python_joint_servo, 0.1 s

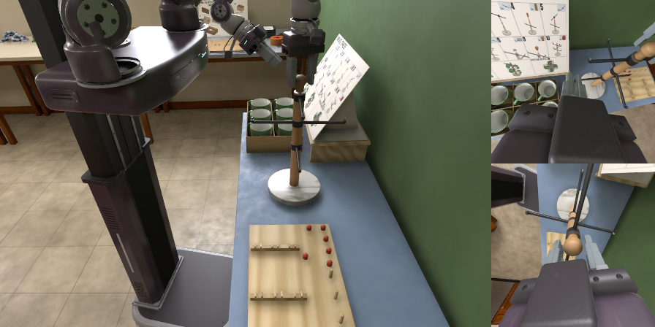R joints -41 35 25 78 0 43 -81, 401 109 378, -1 -1 -100, 85 53 -1, 44. L joints 56 14 53 132 -51 -62 -20, 311 286 369, 77 -9 -63, -11 -99 0, 4. Torso joints 932. Base. Camera 446 -699 686, -20 79 -58, 97 22 -4
right.servo_j([-0.717, 0.604, 0.428, 1.367, 0.000, 0.750, -1.407])
right.gripper.move(0.044)
left.servo_j([0.973, 0.252, 0.933, 2.311, -0.887, -1.086, -0.348])
left.gripper.move(0.004)
torso.move(0.932)
base.move(0.000, 0.000, 0.000)

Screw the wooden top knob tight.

right.servo_j([-0.717, 0.595, 0.434, 1.376, 0.006, 0.735, -1.918])
left.gripper.move(0.007)
